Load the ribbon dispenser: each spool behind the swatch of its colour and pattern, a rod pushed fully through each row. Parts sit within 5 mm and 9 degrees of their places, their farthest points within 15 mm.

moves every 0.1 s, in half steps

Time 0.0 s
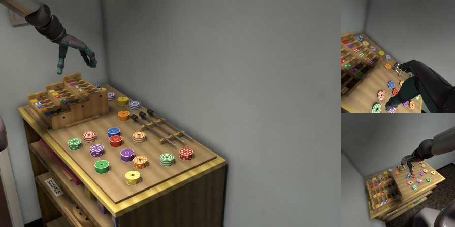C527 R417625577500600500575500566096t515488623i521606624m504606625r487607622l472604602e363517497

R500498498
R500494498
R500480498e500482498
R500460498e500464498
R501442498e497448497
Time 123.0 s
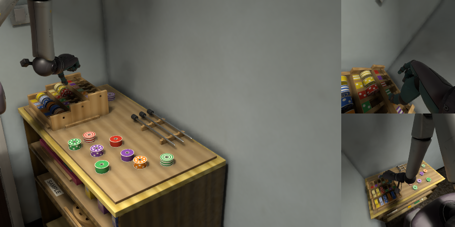C527 R400650620510585552516447583043t515507624i515587626m506543574r490540566l479539560e402534559

R537534431494470460500
R536536429494470458500
R533540426494470458500
R530540422494470458500
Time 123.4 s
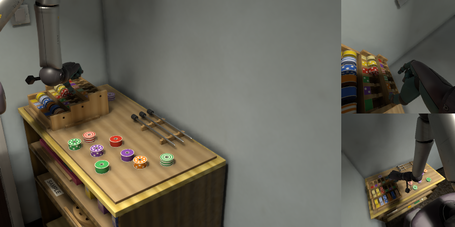C527 R406655609521583552489449585043t515507624i515587626m506543574r490540566l479539560e407539558

R526540420494470458500
R523540418494470458500
R520540415494470458500
R515542412494470460500
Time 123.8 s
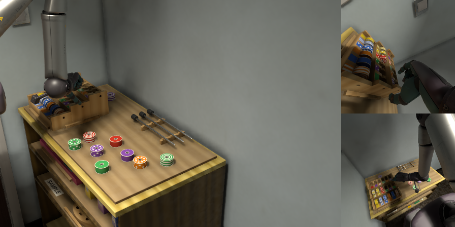C527 R411662596531579554464457583043t515507624i515587626m506543574r490540566l479539560e413545558

R512542408494470460500
R510542407494470460500
R505540404494470458500
R502540401494470458500
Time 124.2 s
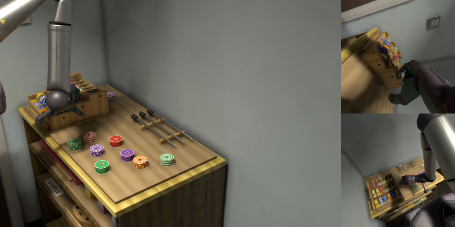C527 R413668582539572557443470576043t515507624i515587626m506543574r490540566l479539560e419553556

R500540399494470458500
R500542399492470459500
R498542400492470461500
R497542404493472463500
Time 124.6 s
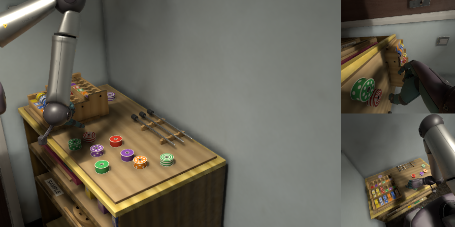C527 R413675566545565562426488566043t515507624i515587626m506543574r490540566l479539560e425562552

R497538414494476467500
R498534426497478470500
R501530444497484478500
R501526461498488484500
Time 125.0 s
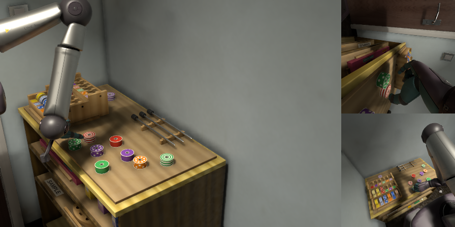C527 R413680554547558566417503556043t515507624i515587626m506543574r490540566l479539560e429571547

R501518477
R498510490
hold
hold
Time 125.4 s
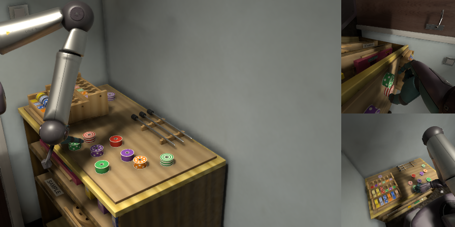C527 R413682551547557567416506554043t515507624i515587626m506543574r490540566l479539560e430574546

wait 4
R498500500
hold
hold
R498518500t500506501i500497500
R498534500
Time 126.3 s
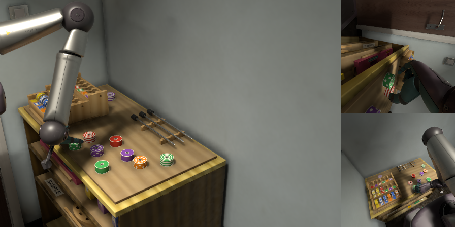C527 R413684552548557567416507554039t515510624i515585626m506543574r490540566l479539560e430574546

R498540500t500505500
R498534499t500503500i500497500
Rt500502500i500497500
Rt500503500i500497500
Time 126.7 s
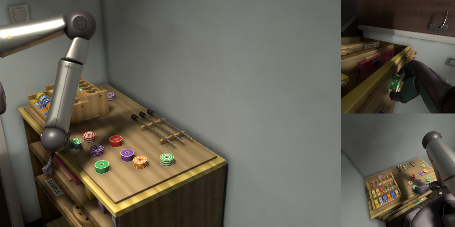C527 R413689552548557567416507554033t515514625i515581626m506543574r490540566l479539560e432580545

Rt500503500i500496500
Rt500503500i500495500
Rt500504500i500495500
Rt500504500i500494500
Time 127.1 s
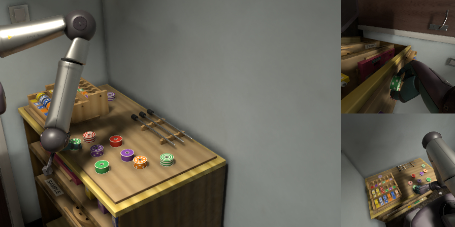C527 R413689552548557567416507554027t515518625i515576626m506543574r490540566l479539560e432580545

Rt500504500i500493500
R498498500t500503499i500495499r500500499
R498486500t501506499i501493499m500500497r500500497l500500497
R498474500i501494499
R498460507500502502500t500509499i501492499m500500497r500500497
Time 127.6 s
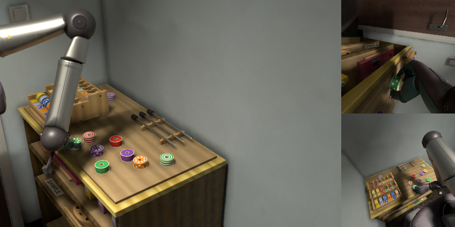C527 R413688552548557567416507554026t515518624i515574626m507544572r490540564l479539557e431578545

R496454516499506506500m500500497r500500497l501501498
R492454535501512512500
R488456552503518520500t500507499m500500497r500501497l500501498
R483456572504524526500
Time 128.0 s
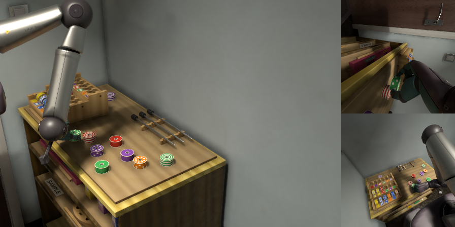C527 R412681556548560564419502558025t515518624i515574626m507544568r490540561l479540555e429570548

R482454585506528532500t501507499m500500497l500501498
R478452594507532535500
R477450598507532537500m500501499r500501499
R477450598505532538500
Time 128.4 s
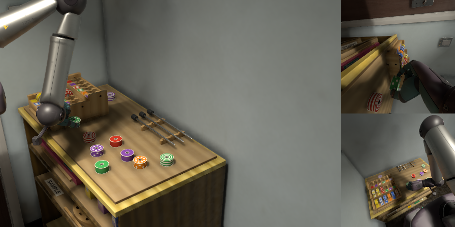C527 R409674570546567558431486571025t515518624i515574626m507544566r490541559l479541553e424561552

R479450598505532538500
R479452598505534538500
R479452598507534537500
R478452596507534537500
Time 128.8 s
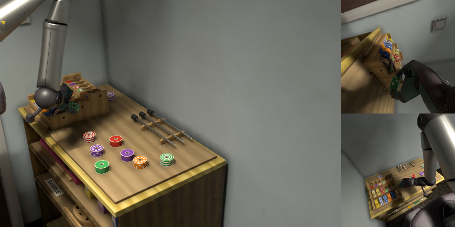C527 R406667586542575552450472581026t515518624i515574626m507545566r490542559l479541553e417550556

R480454594507532537500
R481456591507532537500
R480460587505532538500
R481464583505534538500
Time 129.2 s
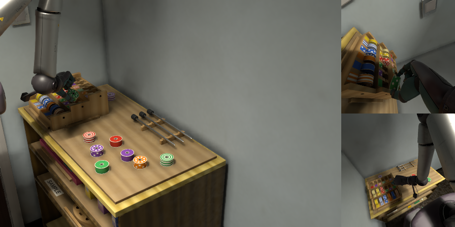C527 R403660601535581548472461588026t515518624i515574626m507545566r490542559l479541553e410542558

R482466579505534538500
R485470574507534537500
R486474569507532537500
R489480563507532537500
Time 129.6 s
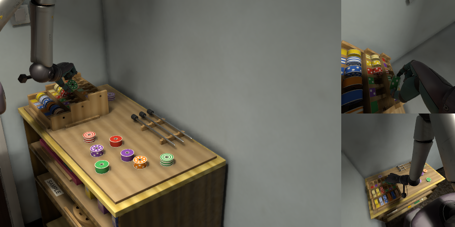C527 R400656613525586544498455589026t515518624i515574626m507545566r490542559l479541553e406537559

R490484558505534538500
R491492548505534538500
R493500539505534538500
R496510526507534537500
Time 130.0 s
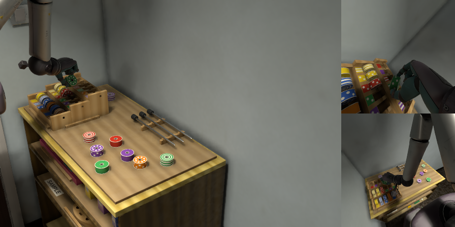C527 R398655622515589543524455586026t515518624i515574626m507545566r490542559l479541553e404536560

R500518516507532535500
R501524506505532536500
R502528501504532534500
R501528498504530532500
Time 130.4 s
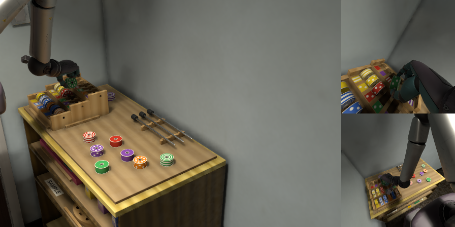C527 R398658624505590544547459578026t515518624i515574626m507545566r490542559l479541553e407541561

R501528498505526530500
R501526498504522524500
R501526498503518520500
R499526496501512514500
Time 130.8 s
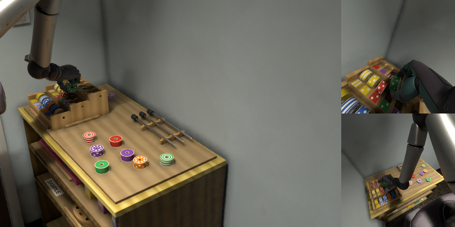C527 R398662624498589545562465571026t515518624i515574626m507545566r490542559l479541553e411546561

R499524494502508510500
R499518496
hold
R502502500
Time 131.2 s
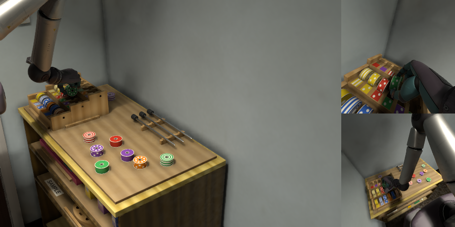C527 R398666624495589546567468567026t515518624i515574626m507545566r490542559l479541553e413550562

hold
hold
R500498498
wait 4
R499498496
hold
hold
hold
R497506495500504498500
